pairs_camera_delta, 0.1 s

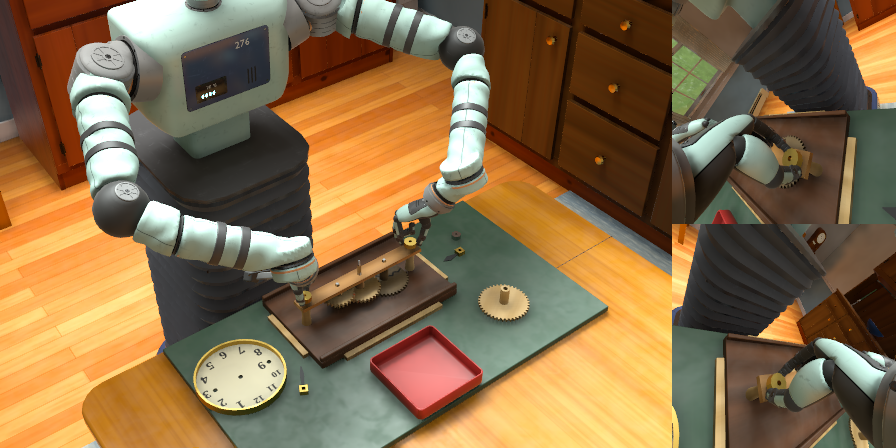R -60 133 1670, 4 77 63, 21 -63 75, 11, tips 13 23 104, 12 56 105, 6 38 53. L 149 34 1781, 4 77 64, 100 -1 -5, 11, tips 12 -23 104, 14 -55 105, 5 -38 53. Base. Camera 1264, -3 -77 -63

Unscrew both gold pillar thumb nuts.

R: position x=+0 y=-1 z=+0 rotation rx=-0.7 ry=-21.2 rz=-16.7 grip=-11 thumb thumb_x=+0 thumb_y=+14 thumb_z=-4 index index_x=+3 index_y=-18 index_z=-6 middle middle_x=+0 middle_y=+0 middle_z=+1 | L: position x=+1 y=-1 z=+1 rotation rx=-1.1 ry=-21.1 rz=-17.2 grip=-11 thumb thumb_x=+4 thumb_y=-16 thumb_z=-4 index index_x=+1 index_y=+14 index_z=-4 middle middle_x=+0 middle_y=+0 middle_z=+0 | base forward=+0 left=+0 turn_left=+0.0
